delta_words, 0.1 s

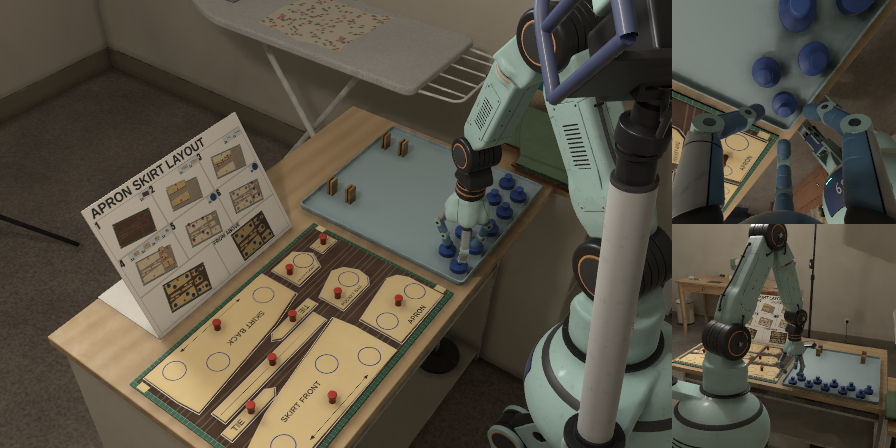R 272 1055 1103, 0 100 -1, 80 -1 -59, 50, tips 0 -33 146, 29 16 146, -29 17 147. Base. Camera 1126, 0 67 74, 100 0 0

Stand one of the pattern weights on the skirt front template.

R down 11 close 8t500504500i496498500m504498500 B500500500
